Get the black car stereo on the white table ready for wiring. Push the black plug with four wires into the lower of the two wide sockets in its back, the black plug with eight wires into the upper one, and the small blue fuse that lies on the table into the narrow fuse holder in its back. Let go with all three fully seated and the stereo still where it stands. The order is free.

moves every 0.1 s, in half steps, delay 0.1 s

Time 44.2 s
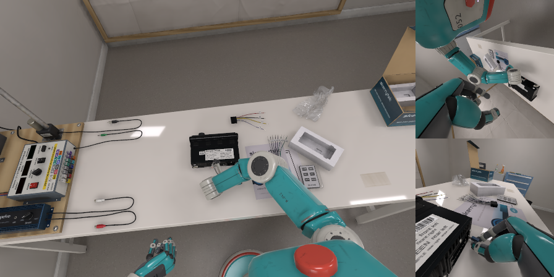C561 R513699326507574567600495495000t511524582i511534583m504529545r494528539l486527536e530642302 L467633259482553583402487487010t509483582i510455583m504471549r494473544l486475540e453626180

R504496502482482496500
R504496502485484496500
R504496502490490497500
R502498503
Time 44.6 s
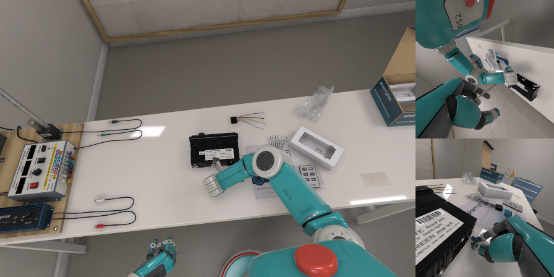C561 R513699326501582557599493509000t511524582i511534583m504529545r494528539l486527536e533640304 L467633259482553583402487487010t509483582i510455583m504471549r494473544l486475540e453626180

R501498504498500501500
R502498503498500501500
hold
R503498500t499508498
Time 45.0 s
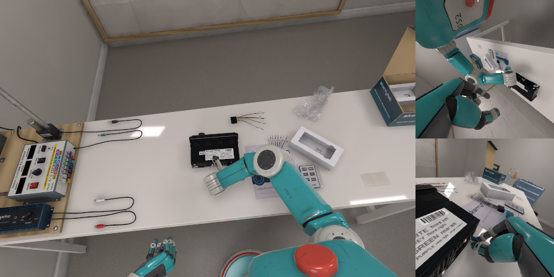C561 R513699327500583555599493511000t511524582i511534583m504529545r494528539l486527536e534639305 L467633259482553583402487487010t509483582i510455583m504471549r494473544l486475540e453626180

hold
hold
R502498499497504500500
R500498497496508501500
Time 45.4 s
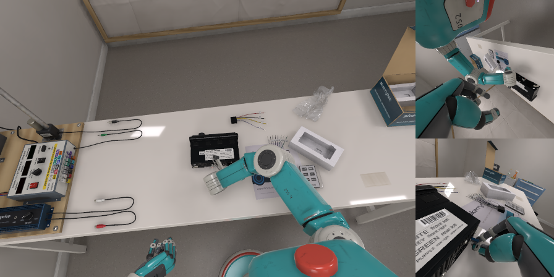C561 R513699327500584555599493511000t510523583i511534583m504529545r494528539l486527536e534640305 L467633259482553583402487487010t509483582i510455583m504471549r494473544l486475540e453626180

R502498499494510499500
R502498499494510499500
hold
R503498498498502501500
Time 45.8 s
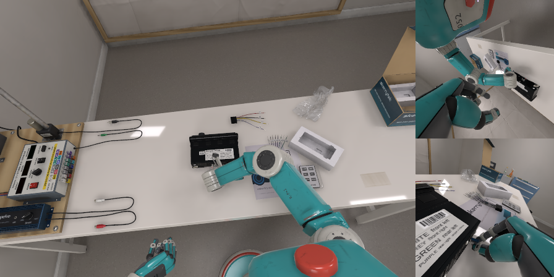C561 R513699327504585552600493505000t509523583i511534583m504529545r494528539l486527536e533640304 L467633259482553583402487487010t509483582i510455583m504471549r494473544l486475540e453626180

hold
hold
R503498498504506505500
R505498496507510512500t502509497i501495498
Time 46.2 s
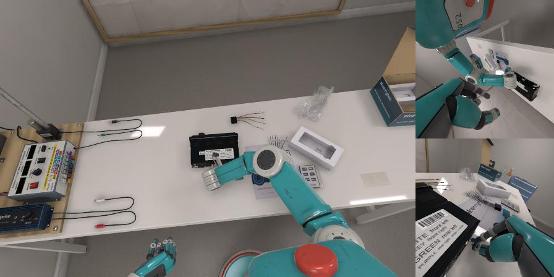C561 R513699327504586551600493504000t509523583i511534583m504529545r494528539l486527536e533640304 L467633259482553583402487487010t509483582i510455583m504471549r494473544l486475540e453626180

R505500496506512515500
R505500496506510515500
R504500495506510515500
R504500495506510515500
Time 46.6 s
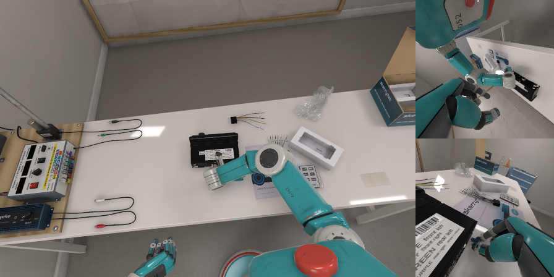C561 R513699327500584555600503496000t510524582i511534583m504529545r494528539l486527536e535640305 L467633259482553583402487487010t509483582i510455583m504471549r494473544l486475540e453626180

R503500498504508509500
R503498498
hold
hold
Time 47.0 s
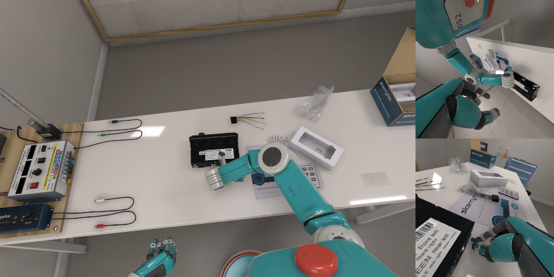C561 R513699326497582558599510491000t510524582i511534583m504529545r494528539l486527536e536639306 L467633259482553583402487487010t509483582i510455583m504471549r494473544l486475540e453626180

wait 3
R500500500498500501500
R501500502497502500500
R501498502497502500500
R502498503497500500500
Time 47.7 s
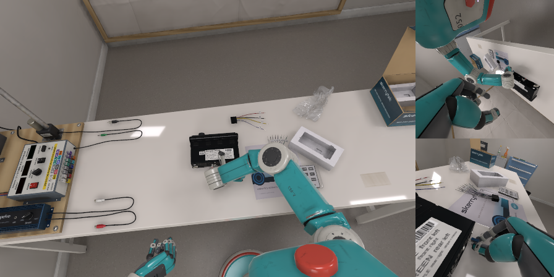C561 R513699327498582557599509490000t510524582i511534583m504529545r494528539l486527536e536640306 L467633259482553583402487487010t509483582i510455583m504471549r494473544l486475540e453626180

R501498502
hold
hold
hold
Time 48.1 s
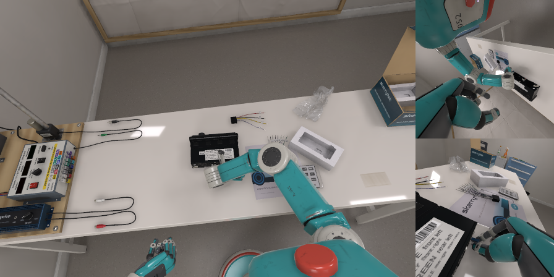C561 R513699327498583555599509490000t510524582i511534583m504529545r494528539l486527536e536639306 L467633259482553583402487487010t509483582i510455583m504471549r494473544l486475540e453626180

R503498500
hold
R503498500
R503498500
R501498502
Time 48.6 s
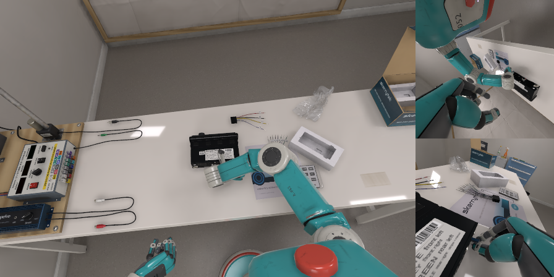C561 R513699328498583555599509490000t510524582i511534583m504529545r494528539l486527536e536639306 L467633259482553583402487487010t509483582i510455583m504471549r494473544l486475540e453626180

R501500502
R503500500
hold
hold
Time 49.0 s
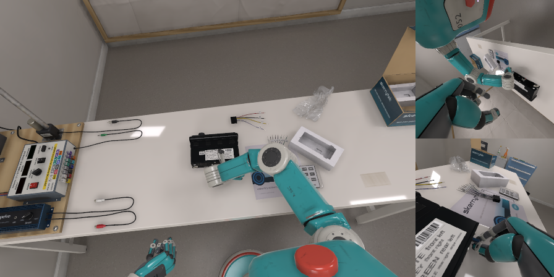C561 R513699328498583555599509490000t510524582i511534583m504529545r494528539l486527536e536640306 L467633259482553583402487487010t509483582i510455583m504471549r494473544l486475540e453626180

R504498495503500500500
R504500492508500501500
R504502492517500503500e485500496
R502502493524500502500e482502493
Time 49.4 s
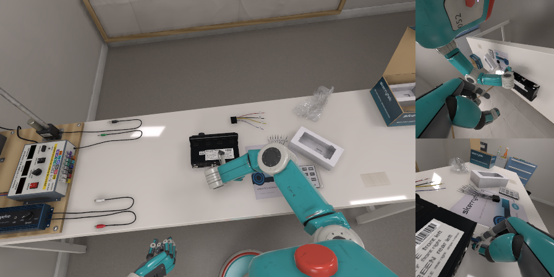C561 R513699327498581559599510491000t510524582i511534583m504529545r494528539l486527536e536640306 L467633259482553583402487487010t509483582i510455583m504471549r494473544l486475540e453626180

R501502494526500501500
R502502496523500501500
R503502498516500501500
R503500500
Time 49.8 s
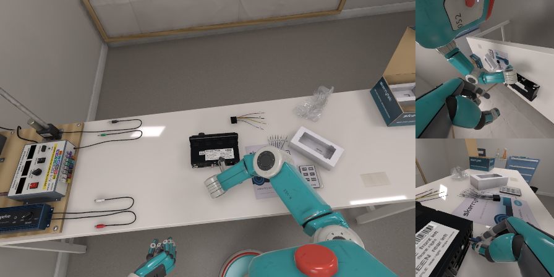C561 R513699327497570572599512492000t510524582i511534583m504529545r494528539l486527536e534640304 L467633259482553583402487487010t509483582i510455583m504471549r494473544l486475540e453626180

hold
hold
hold
R502498499500500497500
R502500499504502495500
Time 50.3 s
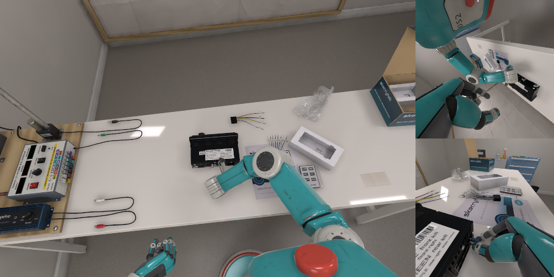C561 R513700327498569573599512493000t510524582i511534583m504529545r494528539l486527536e533641304 L467633259482553583402487487010t509483582i510455583m504471549r494473544l486475540e453626180

hold
hold
R502498499
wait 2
R502498499499500498500
R503498500
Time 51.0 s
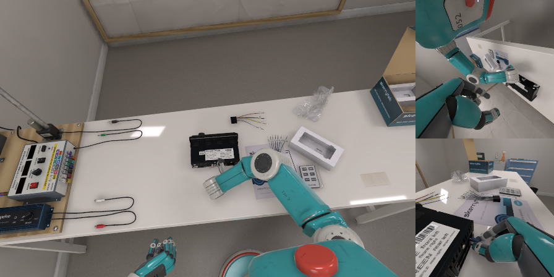C561 R513700327499568574599510492000t510524582i511534583m504529545r494528539l486527536e532642303 L467633259482553583402487487010t509483582i510455583m504471549r494473544l486475540e453626180

hold
R503498500
R501498502
R502498503
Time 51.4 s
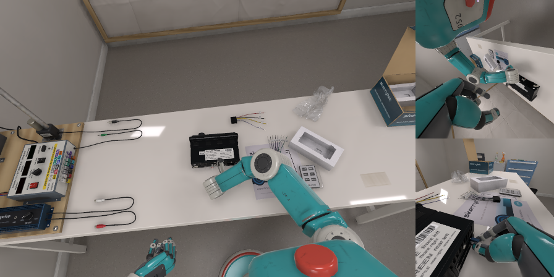C561 R513700327500568573599509492000t510524582i511534583m504529545r494528539l486527536e532642303 L467633259482553583402487487010t509483582i510455583m504471549r494473544l486475540e453626180

hold
R503500500
hold
hold
